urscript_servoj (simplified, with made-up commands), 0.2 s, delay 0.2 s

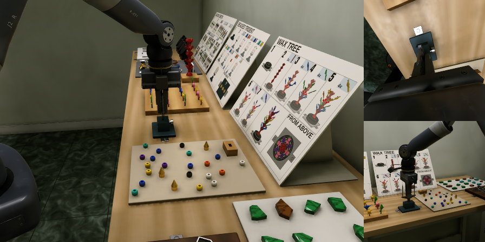R joints -7 48 75 0 57 -50, 572 65 76, 0 0 -100, 84 -54 0, 7. Torso joints 546. Base. Camera 102 -608 420, 57 70 -43, 77 -63 -1
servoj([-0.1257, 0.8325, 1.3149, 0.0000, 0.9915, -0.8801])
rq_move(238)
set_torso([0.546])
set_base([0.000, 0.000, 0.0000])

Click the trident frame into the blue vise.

servoj([-0.1272, 0.8360, 1.3084, -0.0076, 1.0021, -0.8745])
rq_move(199)
set_base([0.000, 0.000, -0.0001])
